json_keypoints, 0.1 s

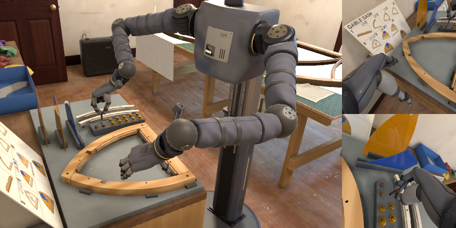R 455 -324 110, 4 -3 -100, 73 -68 5, 3, tips 14 37 124, 23 55 125, 6 56 125, -10 40 61, -21 40 55. L 612 197 194, -30 -22 -93, -66 75 4, 96, tips 15 12 123, 21 -106 124, 4 -106 125, -13 -107 122, -28 -104 102. Base. Camera 1055 768 761, -60 -65 -47, -75 66 3
{"right": {"points": [449.6, -320.1, 229.8, 446.2, -316.2, 109.3, 463.4, -332.0, 110.6], "thumb": [14.3, 36.8, 124.3], "index": [23.5, 54.6, 125.4], "middle": [6.2, 55.8, 125.0], "ring": [-9.8, 40.0, 61.3], "little": [-21.0, 40.0, 55.1]}, "left": {"points": [648.3, 223.0, 305.3, 573.7, 240.4, 196.2, 649.7, 152.8, 192.0], "thumb": [15.1, 12.0, 123.1], "index": [21.1, -105.7, 124.2], "middle": [4.0, -106.2, 125.3], "ring": [-12.5, -106.9, 121.5], "little": [-28.1, -104.4, 102.2]}, "base": [0.0, 0.0, 0.000]}

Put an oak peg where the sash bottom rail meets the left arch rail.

{"right": {"points": [445.1, -271.7, 246.6, 442.7, -269.0, 126.2, 458.2, -281.6, 127.3], "thumb": [17.2, 57.1, 116.2], "index": [20.7, 43.2, 120.6], "middle": [5.5, 45.2, 119.6], "ring": [-9.8, 40.0, 58.3], "little": [-21.0, 40.0, 53.1]}, "left": {"points": [648.4, 223.6, 304.9, 573.8, 241.0, 195.8, 649.8, 153.4, 191.6]}}
